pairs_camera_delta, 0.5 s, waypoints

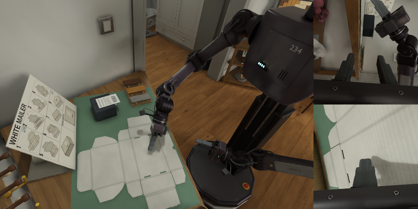R -28 200 810, -31 95 3, -11 -7 99, 0. L 199 194 859, -93 -30 22, 6 -71 -70, 40. Base. Camera 1529, 6 -71 -70

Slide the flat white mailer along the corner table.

R: position x=-3 y=+22 z=+13 rotation rx=-0.1 ry=+0.2 rz=+0.1 grip=+1 | L: position x=-2 y=+18 z=+10 | base forward=+0 left=+0 turn_left=+0.0
